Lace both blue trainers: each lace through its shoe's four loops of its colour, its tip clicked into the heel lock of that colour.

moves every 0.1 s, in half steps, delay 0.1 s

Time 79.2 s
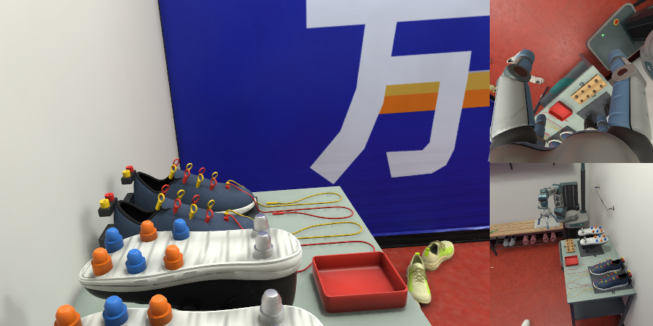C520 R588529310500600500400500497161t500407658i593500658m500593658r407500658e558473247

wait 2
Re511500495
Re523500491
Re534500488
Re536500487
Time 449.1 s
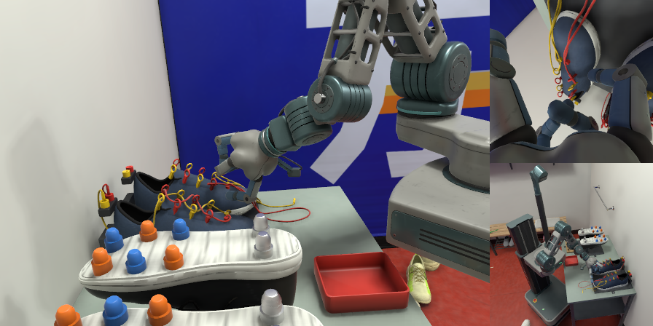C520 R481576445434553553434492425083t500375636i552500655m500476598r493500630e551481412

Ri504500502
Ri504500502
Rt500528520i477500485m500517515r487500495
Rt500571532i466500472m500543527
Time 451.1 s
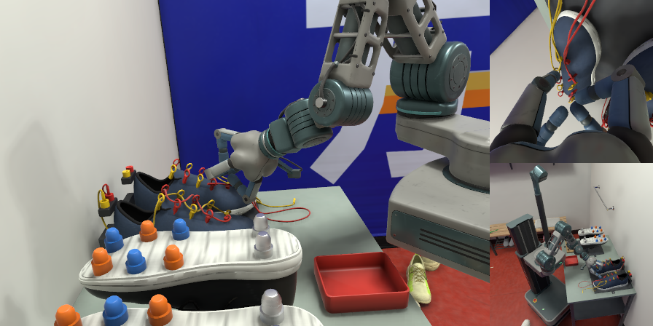C520 R481576445434553553434492426038t500453668i521500624m500509628r479500625e551482411

Rt500475496m500493496
Rt500481496m500493496
Rt500484495m500493495
Rt500484494m500493495
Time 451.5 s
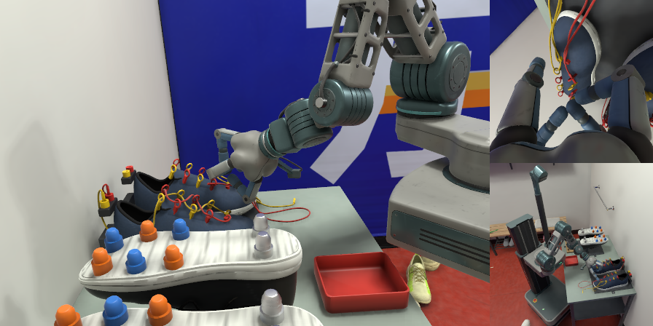C520 R481576445434553553434492426060t500422665i521500624m500501624r479500625e551482411

Rt500492496m500494500
Rt500485493m500494495
Rt500481490m500494494
Rt500479489m500494492
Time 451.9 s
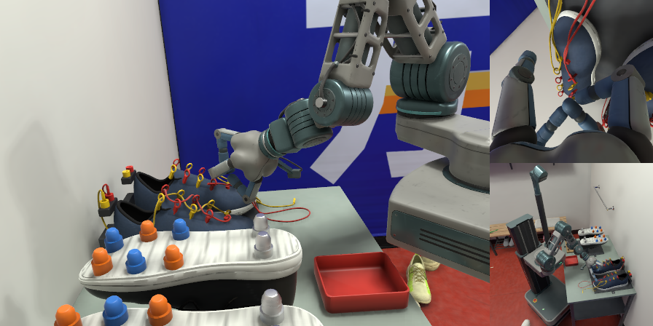C520 R481576445434553553434492426069t500406658i521500624m500494620r479500625e551482411

Rt500481488m500494493
Rt500485489m500494494
Rt500490491m500494494
Rt500490491m500495494
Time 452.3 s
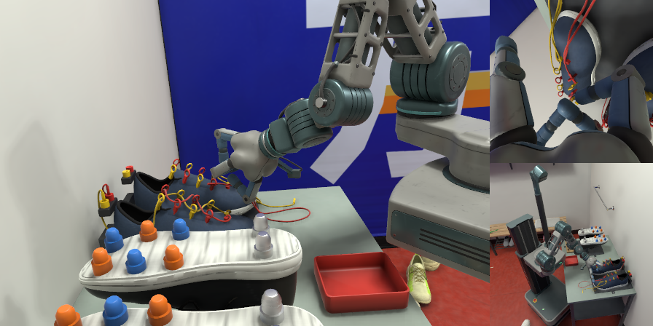C520 R481576445434553553434492426086t500382643i521500624m500487612r479500625e551482411

Rm500495494
Rm500495494
Rm500495494
Rm500495493
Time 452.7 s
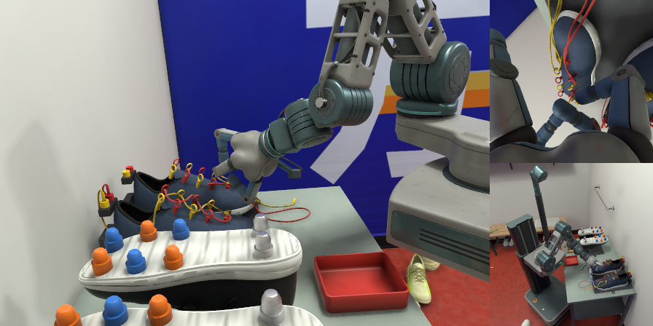C520 R481576445434553553434492426088t500374636i521500624m500481605r479500625e551482411

hold
R498502502500500502500
R496504503498502502500
R491508505494504501500
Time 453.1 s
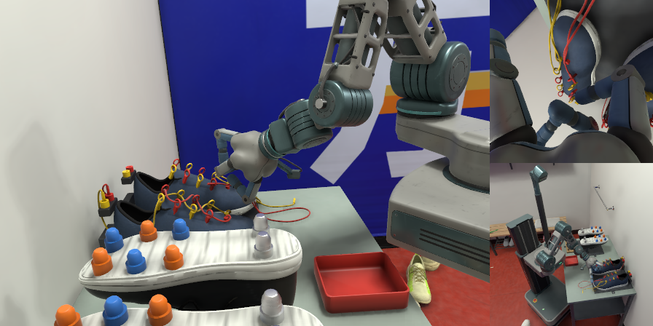C520 R481577445433552553434491426084t500374636i521500624m500477599r479500625e551482411

R487514510490506503500
R480518514486508502500
R478520513483508504500
R478520513483508504500
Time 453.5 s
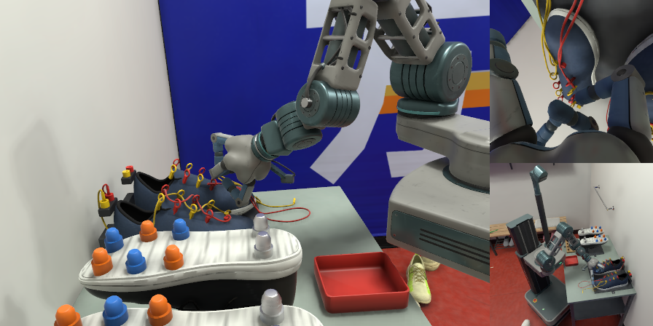C520 R478580447435556552430484430084t500374636i521500624m500477599r479500625e548483413

R480522515485508504500
R478520515485506504500
R482518514488504502500
R486514512494504503500
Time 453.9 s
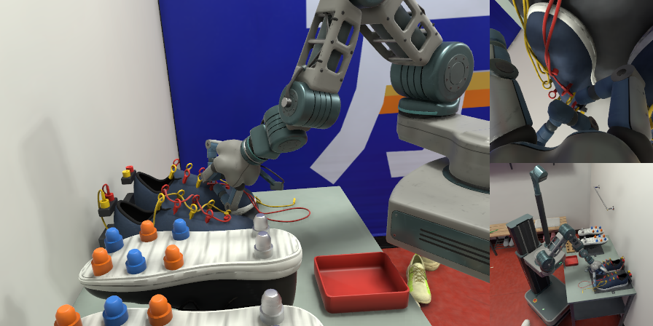C520 R473584450436560549427475436084t500374636i521500624m500476599r479500625e544485417

R487510508498502502500
R489508505
R495506505
R497504504
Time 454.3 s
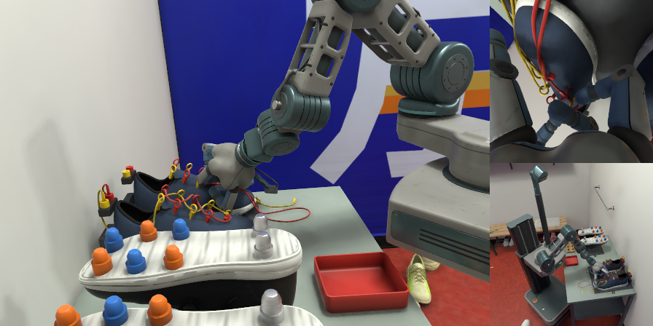C520 R470587452437560549426473438084t500374636i521500624m500476599r479500625e542487418

hold
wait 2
Ri495500502r505500502
hold
Ri495500502r505500502
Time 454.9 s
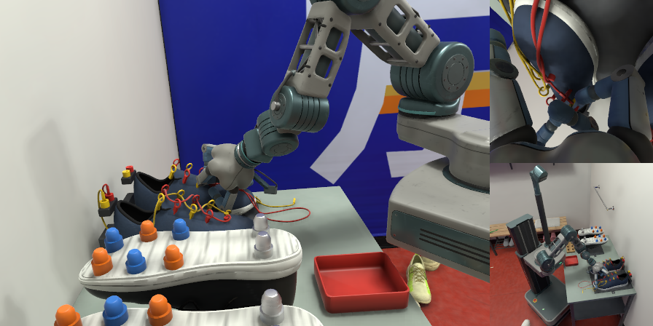C520 R470587452437560549427473438084t500374636i520500625m500476599r480500625e541487419

Ri495500502r505500502
Ri495500502r505500502
Ri495500501r505500501
Ri494500500r506500500
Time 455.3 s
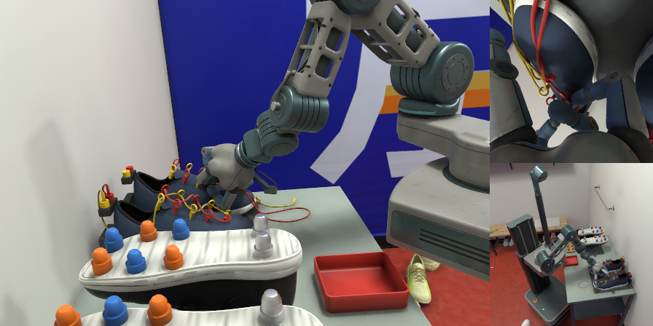C520 R470587452437560549427473438084t500374636i514500628m500476599r486500628e541487419

Ri494500499r506500498
Ri493500498r507500498
Ri493500497r507500497
Ri493500495
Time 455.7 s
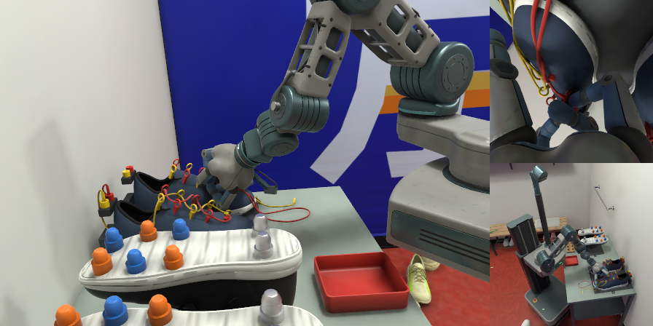C520 R470587452437560549427473438084t500374636i508500628m500476599r492500628e541487419

Rr507500495
R500500500500498500500r507500494
R500502498502492500500
R503502496506486501500
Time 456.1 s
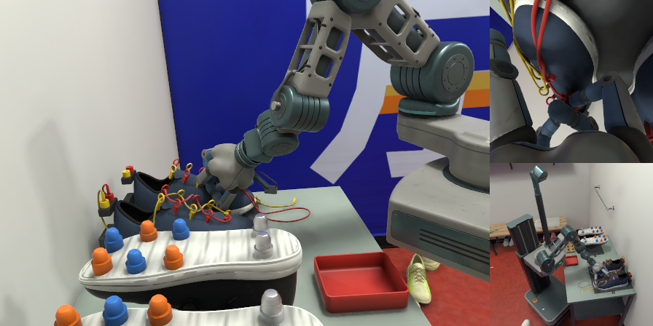C520 R470587452436560548427473437084t500374636i508500630m500476599r492500630e542487419

R503500490512476500500
R502500484516466500500
R499496480516464500500
R501488476514468500500
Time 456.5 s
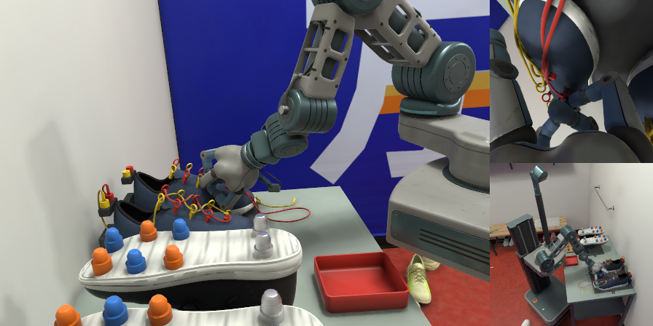C520 R470587450429556541439478424084t500374636i508500630m500476599r492500629e542487419

R510474473510474497500
R524458471505478493500
R544438472500482484500
R562424472497488475500e620410550
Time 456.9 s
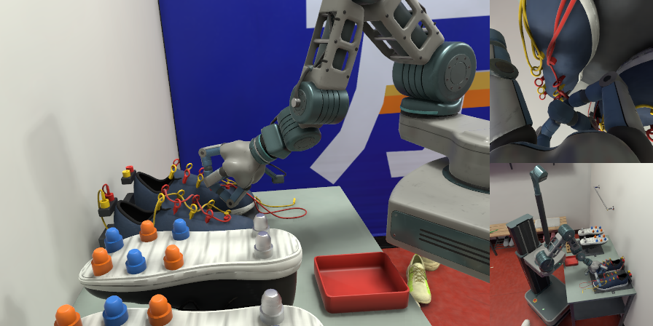C520 R472582444423556530455486412084t500374636i508500629m500476599r492500629e547481421

R572416471494490471500e653422563
R578410472492492469500e655438563
R580408472492492467500
R578410472492492467500
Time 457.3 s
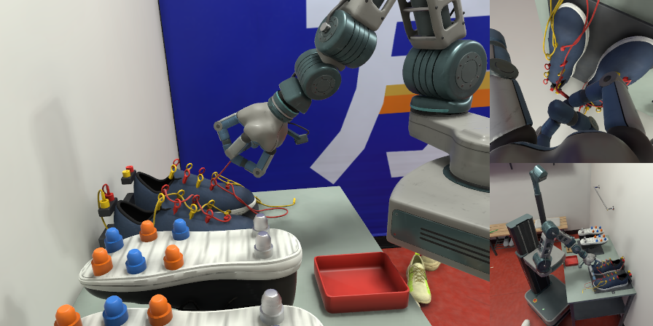C520 R487565438432570523460491409084t500374636i508500629m500476599r492500629e575465432

R578410472492492467500
R578416474493494465500
R571442479493496465500
R564478488494498467500
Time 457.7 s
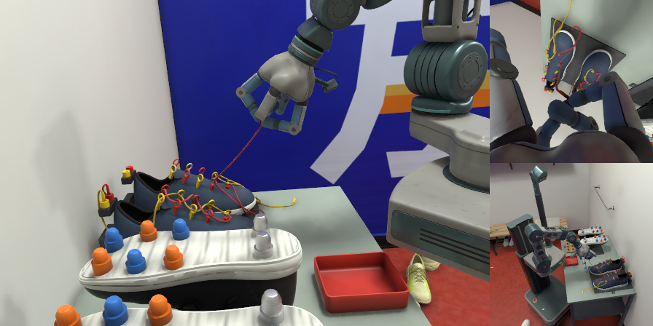C520 R505547432449585516464496407084t500374636i508500630m500476599r492500629e598461443

R550532507496502467500
R538582519496506467500
R531612526498508469500
R530622530498508471500
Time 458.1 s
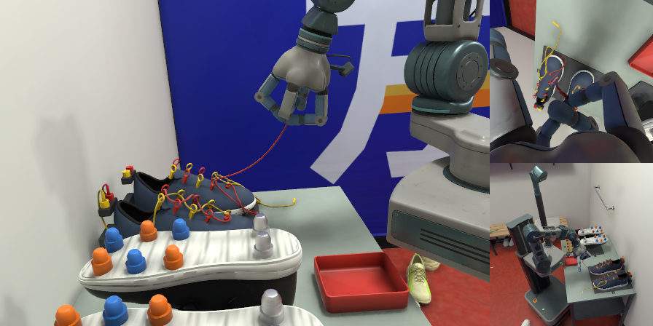C520 R516552432470595513463502407084t500374636i508500630m500476599r492500629e598461442

R532624530496508471500
R530624530496508471500
R527618528497508473500
R523612523497508477500
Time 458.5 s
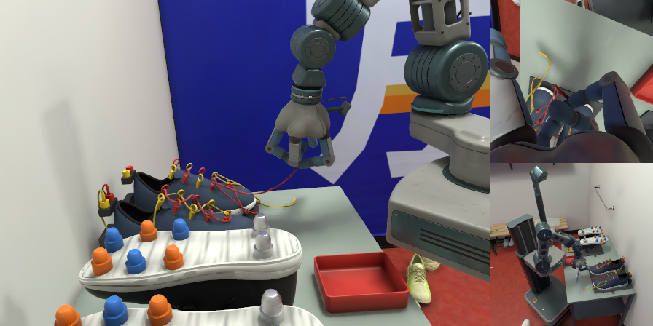C520 R523579439492599512459508409084t500374636i508500629m500476599r492500629e579464438

R515596512498506486500e413546499
R508580501499504492500e434544497
R501564494
R495554489
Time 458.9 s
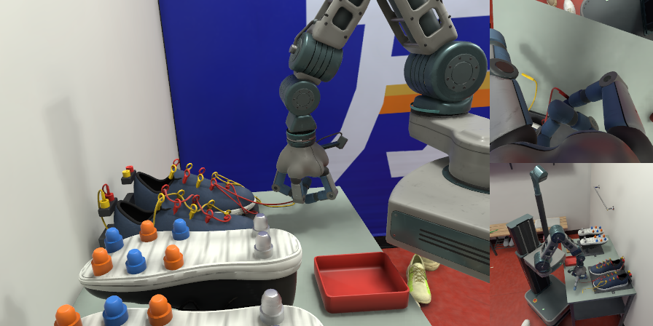C520 R527600442505599511456512411084t500374636i508500629m500476599r492500629e559473437

R495538491
R497524494
hold
R500504500
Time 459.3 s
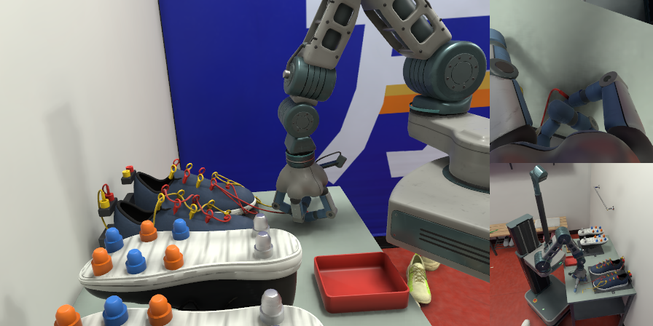C520 R526609440506599511456513411084t500374636i508500629m500476599r492500629e552478435

hold
hold
hold
Ri510500508r501500500
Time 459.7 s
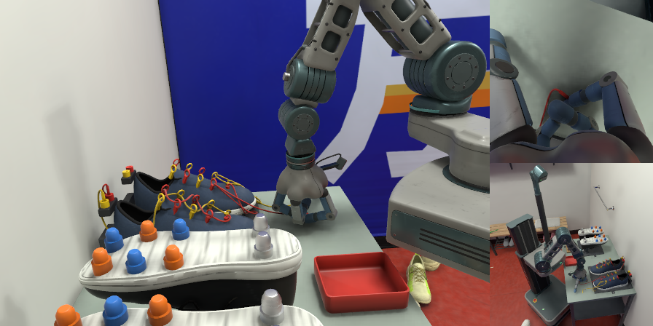C520 R526610440505599511456512411084t500374636i508500629m500476599r492500629e551479435

Ri506500500r501500500
Ri508500504r500500499
Ri511500507r499500500
Ri511500507
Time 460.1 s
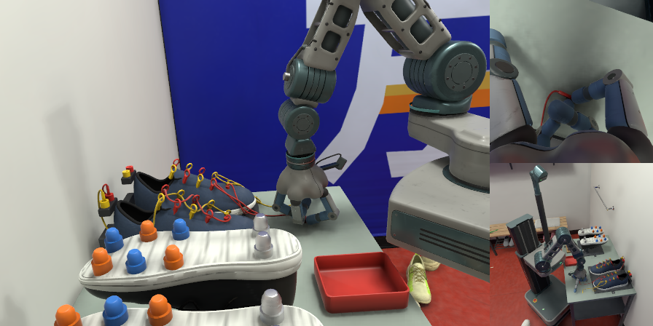C520 R526610440505599511456512411084t500374636i515500633m500476599r493500629e551479435

Ri511500507
Ri511500506
Ri511500506
Ri511500506
Ri511500506
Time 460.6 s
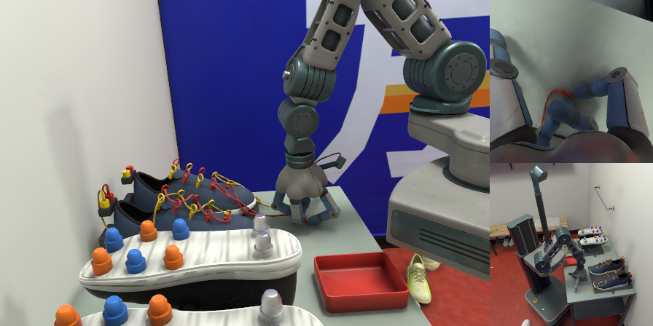C520 R526609440505599511456512411084t500374636i521500635m500476599r492500629e552478435

Ri511500506
Ri511500506
R502504498i511500506
R502500498i511500506
R502494500i511500505
R504484501500492500500i512500505
R504472503500484500500i512500505
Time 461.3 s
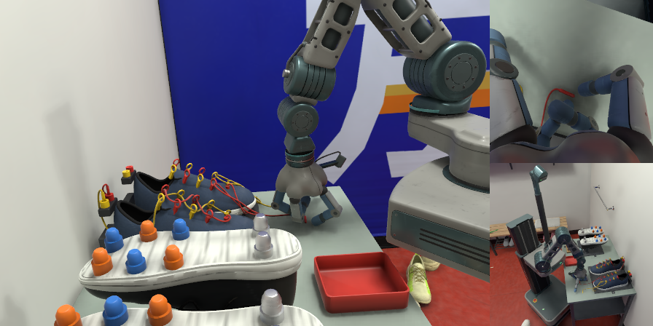C520 R526608440505599511456512411084t500374636i529500638m500476599r492500629e552478435

R503466506500470500500i511500504
R503466508500458500500i505500503
R503474506500460500500i501500503
R503484504500470500500i499500503
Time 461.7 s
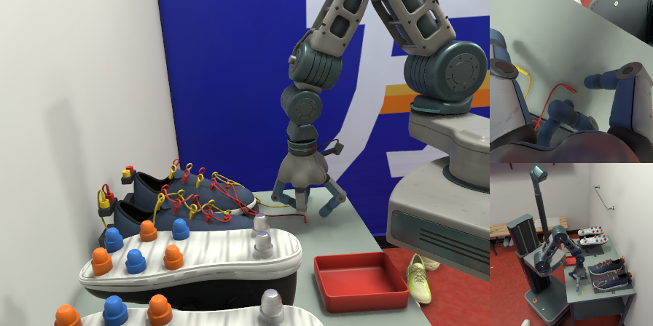C520 R527602441503599512475512404084t500374636i542500644m500476599r492500629e558473436

R501492504500484500500i500500503
Ri501500503
R500500500i503500503
Ri503500503
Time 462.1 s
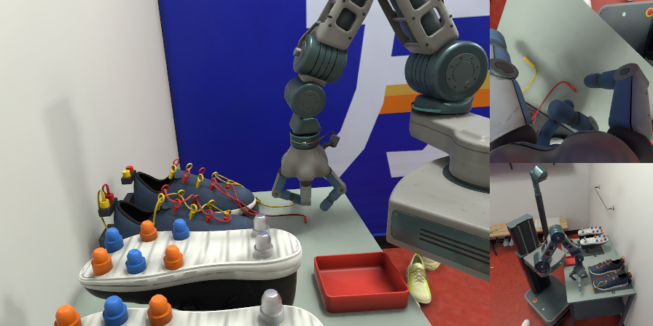C520 R527599442501599512489512401084t500374636i542500648m500476599r492500629e561472437

Rt500517514i487500490m500510510r489500496
Rt500559531i477500475m500535523
Rt500599527m500538523
Rt500600508m500530516r495500497
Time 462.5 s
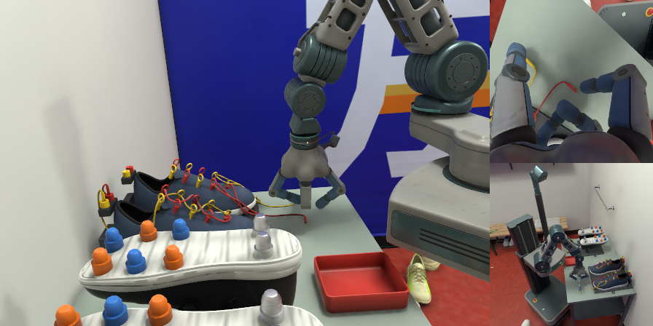C520 R527599442501599512489512401065t500410660i527500635m500495614r484500626e561472437

Rt500565495m500514505r496500499
Rt500530491m500506501
Rt500514494m500506501
hold
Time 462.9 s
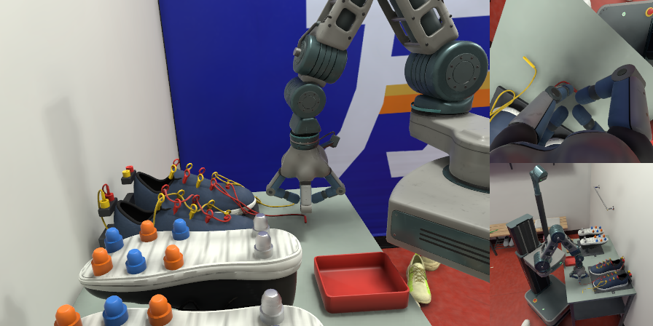C520 R527599442501599512489512401002t500495660i521500624m500516623r479500625e561472437

Rm500504501
Rt500492501m500495502
Rt500492501m500495502
Rt500492501m500495502
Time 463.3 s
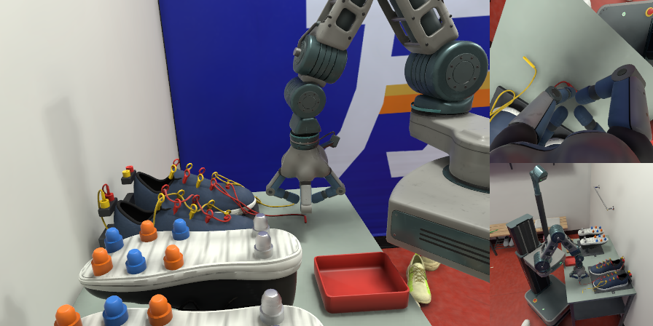C520 R527599442501599512489512401003t500496658i521500624m500518625r479500625e561472437

Rt500474509m500495502
Rt500473508m500495501
Rt500473507m500495501
Rt500472503m500494500
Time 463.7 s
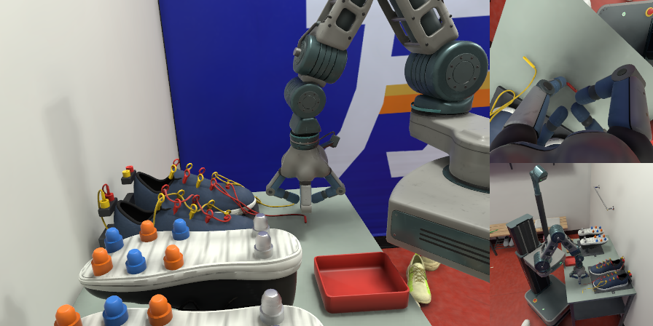C520 R527599442501599512489512401023t500470666i521500624m500512627r479500625e561472437

Rt500472501m500494499
Rt500472498m500493497
Rt500476497m500493496
Rt500477495m500493496
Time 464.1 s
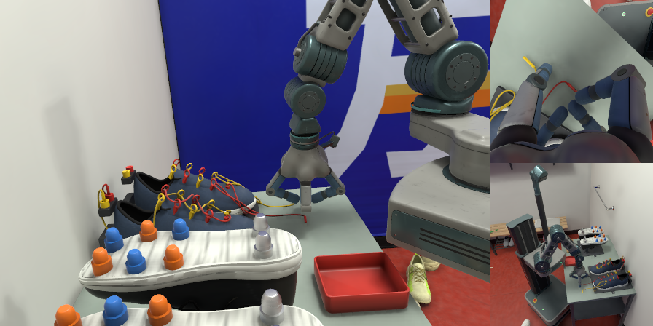C520 R527599442501599512489512401050t500435667i521500624m500505626r479500625e561472437

Rt500480494m500493496
Rt500486495m500493495
Rt500492496m500494500
Rt500488494m500494494
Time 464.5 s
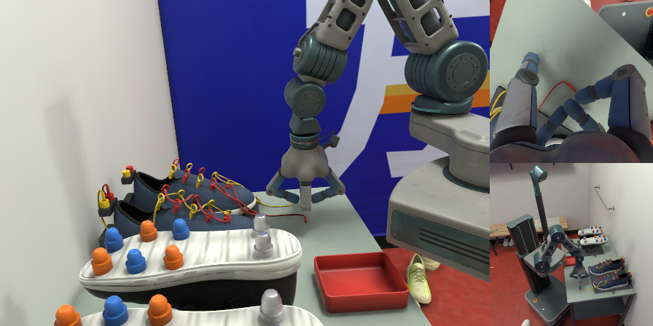C520 R527599442501599512489512401066t500412661i521500624m500496621r479500625e561472437

Rt500483491m500494493
Rt500480489m500494492
Rt500481488m500494494
Rt500483488m500494494
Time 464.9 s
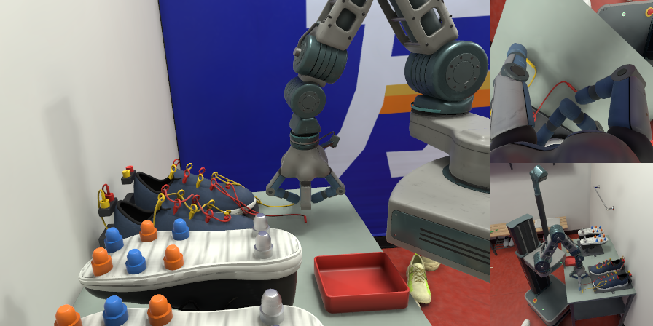C520 R527599442501599512489512401078t500392651i521500624m500489614r479500625e561472437

Rt500486488m500495494
Rt500490491m500495494
Rm500495494
Rm500495494
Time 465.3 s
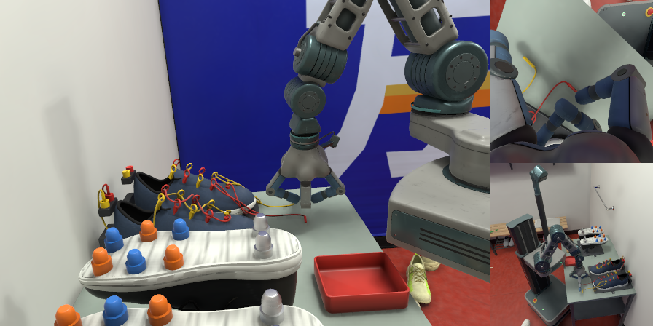C520 R527599442501599512489512401089t500375637i521500624m500483608r479500625e561472437

Rm500495494
Rm500496493
Rm500497495
R500500502
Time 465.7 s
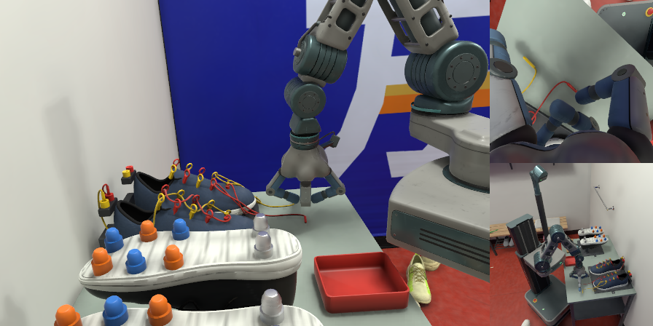C520 R527599442501599512489512401085t500374636i521500624m500478600r479500625e561472437

R501504506
R500510512
R502520518
R503530521
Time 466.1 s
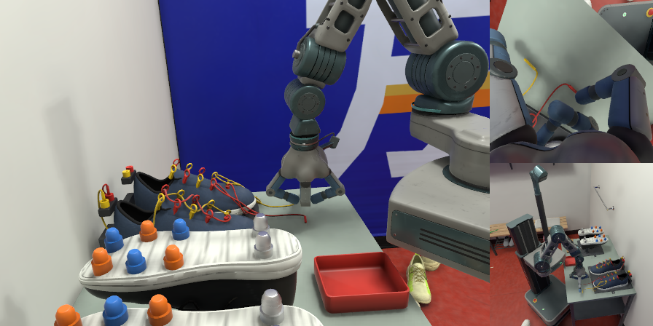C520 R527601443501599512489512401084t500374636i521500624m500477598r479500625e560472437

R504534517
R501534510
R499530504502500500500
R500524500
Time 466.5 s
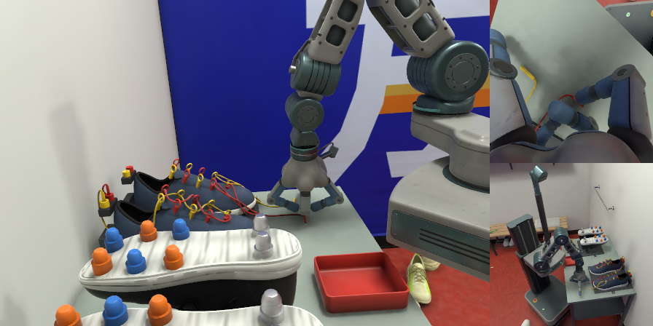C520 R528608446502599512489512401084t500374636i521500624m500477598r479500625e555476439

R500514500
R502508500
hold
hold
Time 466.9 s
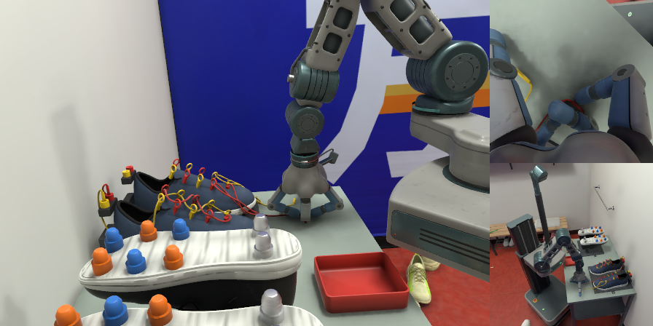C520 R528611446502599512489513401084t500374636i521500624m500477598r479500625e552479438

hold
Ri495500502r505500502
hold
Ri495500502r505500502
Ri495500502r505500502
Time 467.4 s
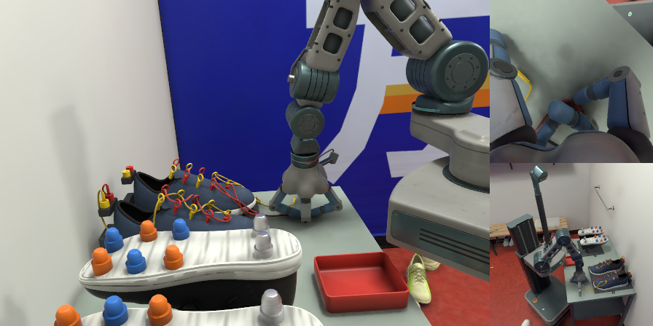C520 R528611446501599512489513401084t500374636i517500626m500477598r483500626e552479438

Ri495500502r505500502
Ri495500501r505500501
Ri495500501r505500501
Ri495500501r505500501
